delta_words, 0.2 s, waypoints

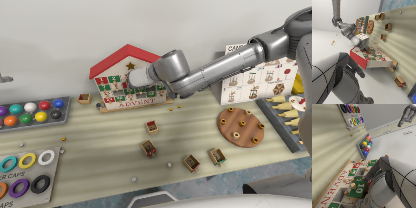R -69 469 446, -8 83 55, -99 0 -15, 25, tips 14 21 134, 16 76 135, 7 49 68, -11 46 60. L -477 318 328, -2 72 69, -100 3 -6, 34, tips 13 -16 134, 16 -85 136, 7 -47 80, -11 -43 71. Base. Camera 658, 0 80 60, 100 0 0

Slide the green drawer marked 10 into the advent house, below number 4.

R left 3 away 14 tipnear 1 close 16t499514497i502486497m500499501r500499502 L right 1 ccw 1 open 1t500500500m500500500r500499500 B500501500
